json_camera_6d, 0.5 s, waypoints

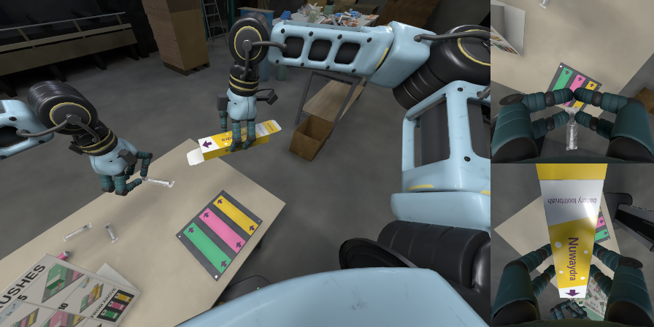R -28 -68 442, -17 64 75, 39 74 -55, 46, tips 19 -31 131, 19 31 131, -19 31 131, -19 -31 131. L -287 44 438, 1 60 80, 19 -79 59, 0, tips 19 9 107, 19 -6 105, -19 -11 108, -19 11 108. Base. Head -20 50. Camera 1566, 0 -64 -77
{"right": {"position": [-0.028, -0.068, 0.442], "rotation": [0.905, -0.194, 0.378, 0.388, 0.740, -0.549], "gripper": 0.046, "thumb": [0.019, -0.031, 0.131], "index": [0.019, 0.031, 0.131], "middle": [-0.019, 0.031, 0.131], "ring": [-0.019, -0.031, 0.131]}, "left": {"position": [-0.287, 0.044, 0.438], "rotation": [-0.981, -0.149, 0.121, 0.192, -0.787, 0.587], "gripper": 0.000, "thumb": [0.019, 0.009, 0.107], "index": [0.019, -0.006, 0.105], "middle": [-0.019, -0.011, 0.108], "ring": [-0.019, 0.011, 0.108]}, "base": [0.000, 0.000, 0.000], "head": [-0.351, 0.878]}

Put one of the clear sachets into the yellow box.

{"right": {"position": [-0.028, -0.069, 0.442], "rotation": [0.905, -0.193, 0.379, 0.388, 0.741, -0.549], "gripper": 0.031, "thumb": [0.019, -0.022, 0.129], "index": [0.019, 0.016, 0.128], "middle": [-0.019, 0.017, 0.128], "ring": [-0.019, -0.017, 0.128]}, "left": {"position": [-0.262, 0.002, 0.396], "rotation": [-0.930, 0.284, -0.234, -0.368, -0.748, 0.553], "gripper": 0.000, "thumb": [0.019, 0.009, 0.107], "index": [0.019, -0.006, 0.104], "middle": [-0.019, -0.005, 0.104], "ring": [-0.019, 0.006, 0.104]}, "base": [0.000, 0.000, 0.000], "head": [-0.349, 0.877]}
